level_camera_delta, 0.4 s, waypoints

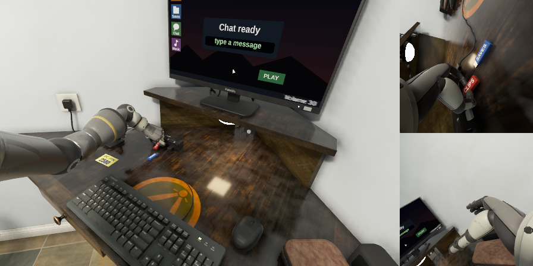R 138 166 1, 7 5 100, 97 -22 -6, 81, tips 13 -10 103, 18 89 104, 3 90 105, -11 90 102, -24 88 86. L -155 489 722, 21 87 45, -90 -1 44, 7, tips 16 -25 91, 16 -51 91, 5 -38 53, -8 -35 47, -18 -35 43. Camera 1265, 3 50 86, 100 -6 0

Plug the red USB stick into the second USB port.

R500500500 L498496502486512508493t500483491i502515491m500500500r500500500l500500500
